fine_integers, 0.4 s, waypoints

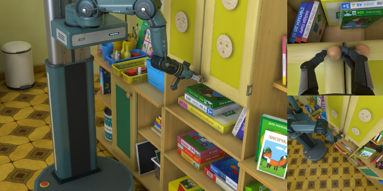R 425 378 911, 0 87 -50, -100 0 0, 29, tips 0 -26 123, 10 20 123, -10 13 124. Camera 1859 -772 1704, -77 47 -43, 52 86 1
42517,37847,91117,-15780,15872,9145,2866,0,-2636,12269,967,1998,12327,-967,1342,12387

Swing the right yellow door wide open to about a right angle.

42673,37006,91094,-15949,15771,9234,1023,0,-1183,11816,967,952,11974,-967,279,11916
